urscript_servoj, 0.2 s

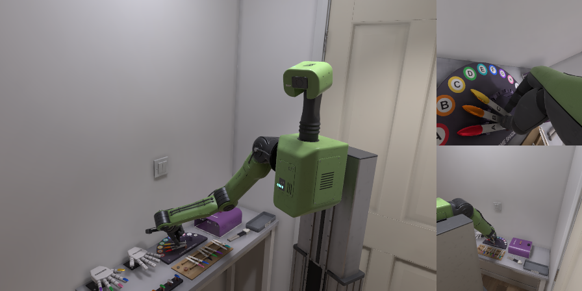R joints 7 36 66 -106 98, 288 -535 42, -33 9 -94, -49 -87 9, 0, tips 15 36 124, 16 58 125, 7 44 72, -10 40 64. Torso joints 832. Base. Camera 802 750 902, -47 -84 -26, -88 48 3
servoj([0.1227, 0.6290, 1.1469, -1.8441, 1.7181])
rq_move(254)
set_thumb([0.015, 0.036, 0.124])
set_index([0.016, 0.058, 0.125])
set_middle([0.007, 0.044, 0.072])
set_ring([-0.010, 0.040, 0.064])
set_torso([0.832])
set_base([0.000, 0.000, 0.0000])

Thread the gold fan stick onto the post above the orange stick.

servoj([0.1233, 0.6280, 1.1467, -1.8455, 1.7185])
rq_move(253)
set_thumb([0.015, 0.035, 0.124])
set_index([0.016, 0.059, 0.125])
set_base([0.000, 0.000, -0.0001])
